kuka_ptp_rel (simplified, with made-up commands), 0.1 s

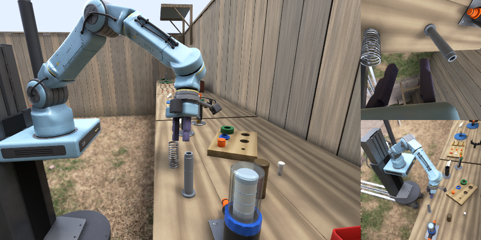R joints 27 47 -5 76 -40 62 120, 573 -379 123, -11 -37 -92, 46 -84 29, 39. Torso joints 508. Camera 508 -841 304, 11 95 -28, 99 -12 -1

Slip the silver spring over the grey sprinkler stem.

PTP_REL {A1 1.69, A2 -1.49, A3 1.44, A4 2.70, A5 3.84, A6 -3.95, A7 3.12}
GRIP(42.3)
